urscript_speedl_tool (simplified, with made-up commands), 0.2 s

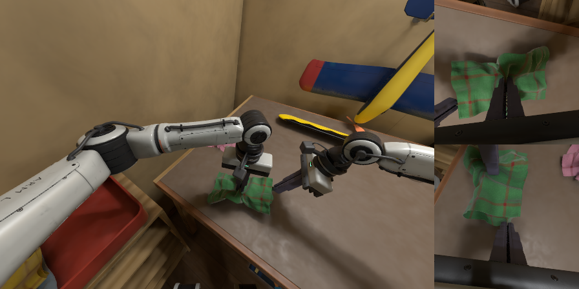R 215 466 249, -41 91 11, 35 5 93, 2. L 80 458 251, 0 100 0, -97 0 26, 3. Base. Head 0 45. Camera 1310, 0 71 71, 100 0 0

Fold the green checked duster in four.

right: speedl(in_tool([-0.132, 0.016, 0.041, -0.03, -0.07, -0.02]), a=5)
right: rq_move(255)
left: speedl(in_tool([0.000, -0.106, 0.102, 0.00, 0.00, 0.00]), a=5)
left: rq_move(255)
set_base([0.000, 0.000, 0.00])
set_head([0.00, 0.00])
